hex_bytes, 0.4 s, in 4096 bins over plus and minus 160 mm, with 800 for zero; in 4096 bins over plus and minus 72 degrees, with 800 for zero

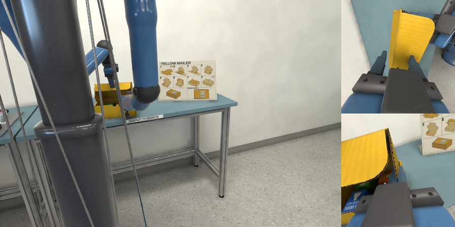R -248 349 1262, -4 14 99, 100 4 3, 6. L -344 242 1228, -5 88 48, 8 48 -87, 61. Base. Camera 1302, -1 34 94, 100 4 0

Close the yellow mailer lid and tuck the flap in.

800800800800800800FF17F97CDA3F6737FF7F957E800800800
